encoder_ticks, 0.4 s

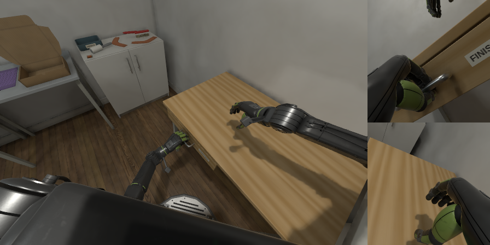R joints 74 55 -87 119 40 -49 58, 498 -133 925, 16 15 -98, 90 37 21, 60, tips 15 9 124, 21 84 125, 4 85 126, -13 85 122, -27 87 109. L joints 2 -1 6 61 120 -59 -131, 473 80 701, 66 -59 -47, -34 32 -88, 0, tips 15 -42 122, 20 -52 124, 4 -52 123, -13 -53 121, -27 -59 109. Torso joints 413. Base. Head 13 53. Camera 95 16 1374, 59 13 -80, 22 -98 0
2890,2675,1063,3401,2507,1485,2705,60,15,9,124,21,84,125,4,85,126,-13,85,122,-27,87,109,2068,2037,2116,2739,3417,1380,560,0,15,-42,122,20,-52,124,4,-52,123,-13,-53,121,-27,-59,109,413,0,0,2048,2192,2647

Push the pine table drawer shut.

2890,2674,1063,3400,2508,1486,2704,60,15,9,124,21,85,125,4,85,126,-13,85,122,-27,87,109,2082,2027,2112,2729,3409,1395,555,0,17,-54,118,21,-49,123,4,-52,123,-13,-54,121,-27,-59,109,413,0,0,2048,2192,2647
